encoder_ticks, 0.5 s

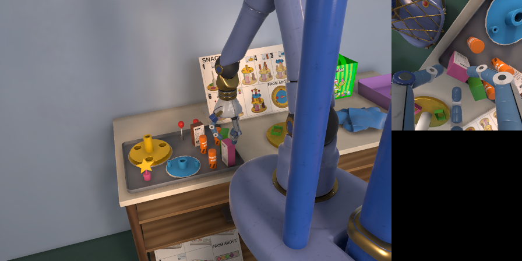R joints 19 21 21 131 -14 31 17, 399 -2 121, 0 0 -100, 100 -8 0, 43, tips 0 -34 146, 24 14 145, -24 14 145. Torso joints 530. Base. Camera -362 517 711, 76 -39 -52, -50 -86 -7
2265,2285,2286,3533,1886,2399,2246,43,0,-34,146,24,14,145,-24,14,145,530,0,0,2048

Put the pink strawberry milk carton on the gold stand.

2245,2320,2260,3531,1866,2367,2277,55,0,-36,146,31,18,146,-31,18,146,530,0,0,2048
